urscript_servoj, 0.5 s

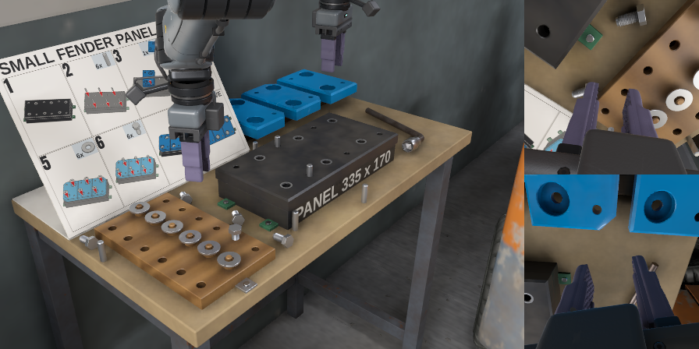R joints -20 -2 17 99 -21 -78 -11, 289 -321 112, 0 0 -100, 26 -97 0, 40. L joints -23 18 -29 97 -10 -68 -107, 207 158 68, 0 0 -100, -50 87 0, 27. Torso joints 728. Base. Camera -434 688 511, 60 -64 -48, -74 -68 -1
servoj([-0.3461, -0.0329, 0.2942, 1.7199, -0.3611, -1.3656, -0.1932]) # right
rq_move(146) # right
servoj([-0.3995, 0.3176, -0.5015, 1.6953, -0.1725, -1.1894, -1.8754]) # left
rq_move(183) # left
set_torso([0.728])
set_base([0.000, 0.000, 0.0000])

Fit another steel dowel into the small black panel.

servoj([-0.3469, -0.0323, 0.2933, 1.7212, -0.3605, -1.3661, -0.1926]) # right
servoj([-0.4606, 0.4060, -0.1477, 1.6184, -0.5623, -1.0043, -2.0000]) # left
